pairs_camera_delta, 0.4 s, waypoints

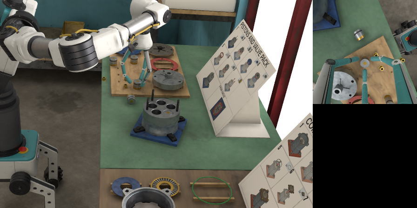R -71 -89 1761, -9 84 53, -59 -47 65, 44, tips 0 -29 199, 24 14 200, -24 14 200. Base. Camera 908, 9 -84 -53

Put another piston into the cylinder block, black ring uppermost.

position x=+0 y=+0 z=+0 grip=-12 thumb thumb_x=+0 thumb_y=+6 thumb_z=+0 index index_x=-6 index_y=-4 index_z=+0 middle middle_x=+7 middle_y=-4 middle_z=+0 | base forward=+0 left=+0 turn_left=+0.0
